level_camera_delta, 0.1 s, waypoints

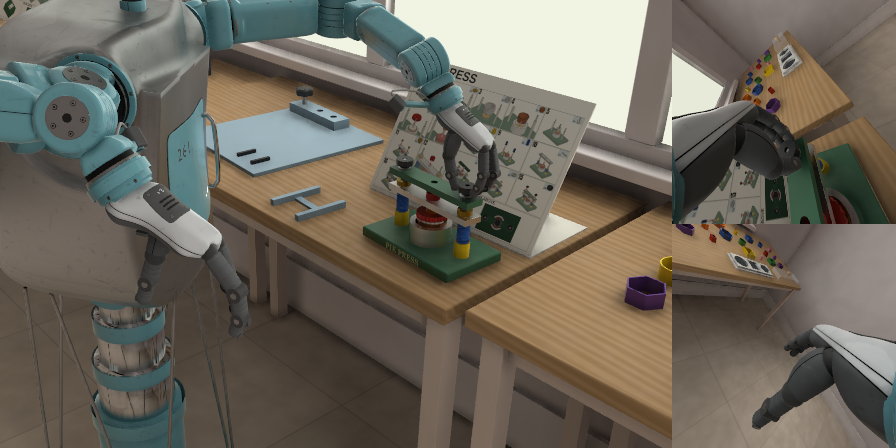R -145 452 718, 0 100 0, 92 0 -40, 96, tips 15 -12 123, 21 106 124, 4 106 125. L 231 553 1273, 1 100 -1, -82 1 57, 24, tips 16 -26 124, 24 -64 126, 6 -65 126. Base. Camera 710, 1 44 90, 100 -1 0

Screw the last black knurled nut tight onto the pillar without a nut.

R499501500500499500500 L501500501499556500486t500483495i499509497m500509496 B500500500
